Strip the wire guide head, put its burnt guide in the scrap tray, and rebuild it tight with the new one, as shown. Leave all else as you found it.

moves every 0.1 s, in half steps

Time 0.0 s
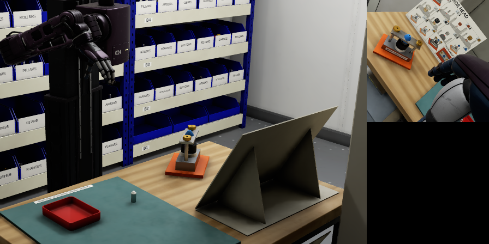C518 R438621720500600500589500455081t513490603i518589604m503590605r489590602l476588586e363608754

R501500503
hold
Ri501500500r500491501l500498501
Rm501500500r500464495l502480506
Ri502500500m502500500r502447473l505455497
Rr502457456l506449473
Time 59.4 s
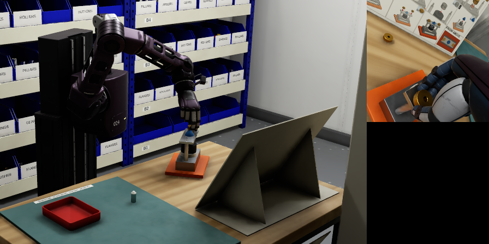C518 R513659722500600500540500408018t514523604i521553605m504554605r492534551l482533546e447588721

R501500503500400500500t501522493i497487496m500491497r500500498l500501498e442558382
R501500504500400500500t501524491i497486495m500490496r499500498e446578379
R501500503500402500500t502526490i497484495m500488495e452590391
R499500502500402500500r500501499l500501499
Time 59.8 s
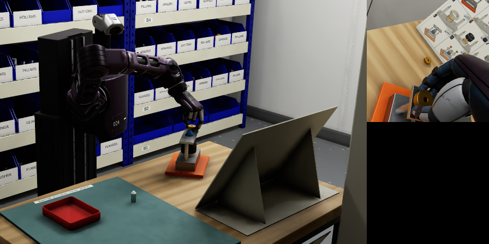C518 R513658722500600500590500457017t514523604i520553606m504553605r491534549l482534544e436602697

R499500502500402500500r500501499
R501500503502400501500t501527489m500489495
R501500503502402501500
R501500503500400500500
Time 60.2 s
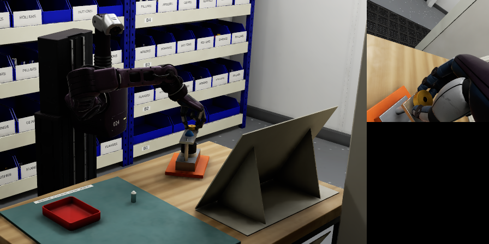C518 R513658722500600500597500526017t514523604i520553606m504553605r492535548l482535543e431617686

R501500503500400500500r500501499l500501499
R501500503500398500500e539540490
R501500503502406501500e544522500
R501500503502440501500t500526489i497484493m501489495r500501500
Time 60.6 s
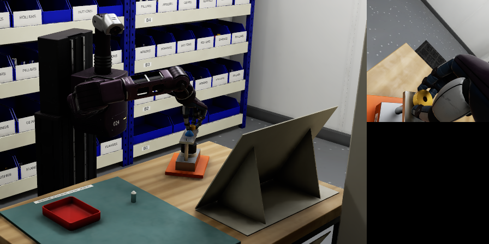C518 R512658722501600500559499581017t514523604i520553606m504553605r492535547l482535542e437625684

hold
R501500504499496502500
hold
Rt499520493i498488496m499492496
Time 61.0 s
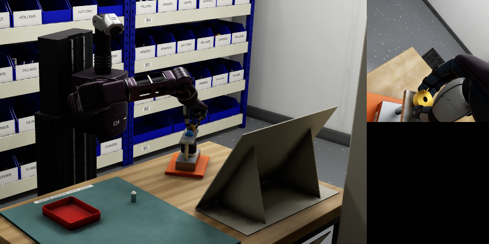C518 R512658722500600500555499583018t513523604i520553606m505553605r492536547l482535542e439625684

R501498503t500507498i499496499m500497499
R501498503499504502500t501499500i500502500m500501500
R501500503500514500500t501497500i500504500m501503500
R501500503500530500500t500496500i500505500m500505500
R499500502498564499500t499496500i500508500m500507500r500498502l500499503e461474502
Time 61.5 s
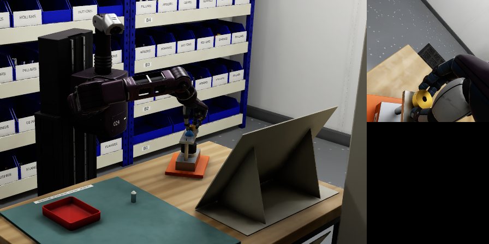C518 R513659722500600501564500577025t514519604i520557606m506556605r492536547l482535542e438625684

R499498502497596501500t499497500i500505499m500504500r500498503
R497498503500610500500t499500500i500502499r500499505l501498505
R499498504501612498500l500499502e479436531
R501498504500612500500i500499500r500500502l501498503e504438537
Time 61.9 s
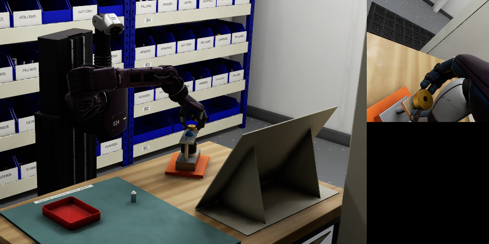C518 R513659722500600500599500515031t513517604i520561605m506560605r492534552l482533547e430614687

R501498503500614500500r500500502
R502500501498616499500
R500498500498618499500r500500502l500500501e558426580
R499498504497616501500e565426596
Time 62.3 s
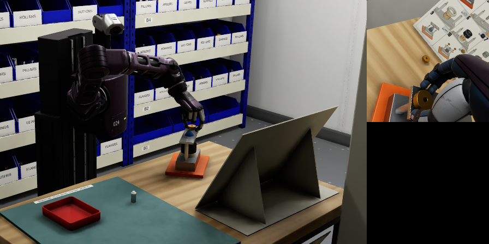C518 R513659722500600501578501438030t513518604i520560605m506560605r492534554l482532549e438601699

R499500504497616501500e569428616
R499500502497616501500r500500501l500501501e568438630
R499498502498612499500e566462619
R501496504498576499500
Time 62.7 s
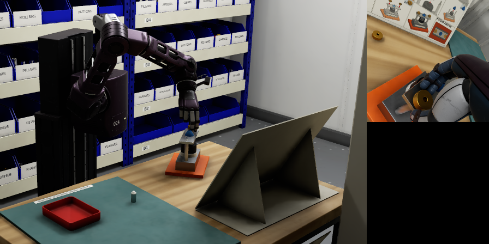C518 R513658722501600500508500400030t513518604i520560605m506560605r492534555l482533550e451588723

R501498503500532500500
hold
R497500501
Rt500504500i500496500m500496500
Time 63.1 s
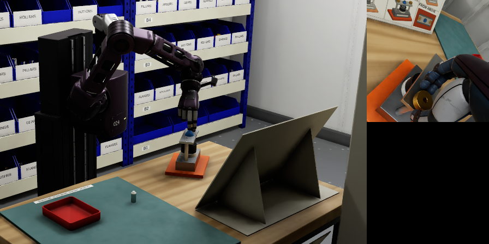C518 R513658722501600500493500400030t513518604i520560605m506560605r492534555l482533550e454588726

Rt500505500
R501500503499498502500i500496500m500496500
Rt500504500i500496500m500496500
R499500502500494500500t500499500i500496500m500496500
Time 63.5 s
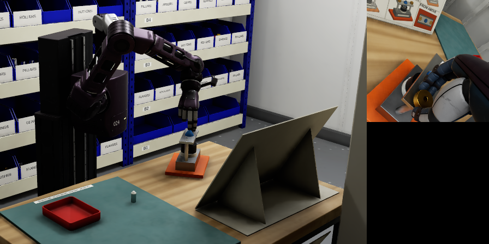C518 R513658722500600500494500400022t513521605i520556605m506556605r492534555l482533550e454589726

R499500502500486500500i500496500m500501500e490494499
R499500502500474500500t500504499i499500500m500499499
R501500504500442500500t500512497i499498499m500497498r500500498l500500499
R499500504500408500500t501514497i499496499m499494499l500500498
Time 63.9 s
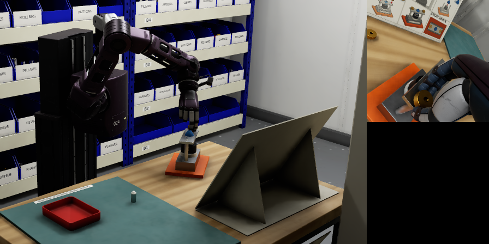C518 R513659722500600500517500401020t513522604i520555605m506556605r492534555l482533550e450588723

R499498502500390500500t500512497i499494498m499494498r500500497l501500498e429536396
R499498502500384500500l501500498e432572368
R500500500501384498500t499512497i499493498m500492497r500500498l501500498e439598368
R499498502501384498500t499514496r500500498l500500498e448608386
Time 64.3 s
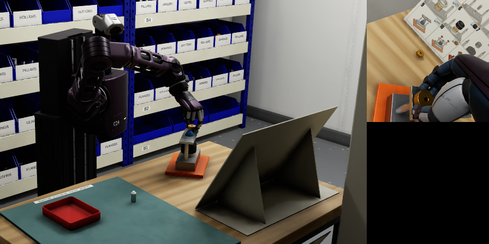C518 R513659722500600500583500444019t514523604i519554605m505555605r492534552l483533547e437600699

R499498502500384500500t499515495i499493498r500500498l500500498
R500500500502384501500r500500498l500500498
R502498501502384501500t498515495r500500498
R502498501503384499500
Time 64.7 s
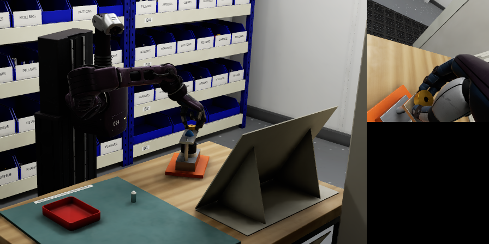C518 R512658722499600499597501523019t514523604i519554605m505555605r492534550l482533545e431618685

R502498501503384499500r499501498l500501498
R502498501503390499500e548538495
R503498503503424499500
R503498503
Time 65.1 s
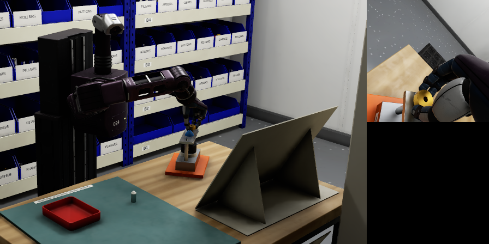C518 R512658722501600500558500582019t514523604i519554605m505555605r491535548l482534543e439626683

hold
R503498503499500502500t497515495i500493498r500501499l500501499
hold
R501500503500500500500
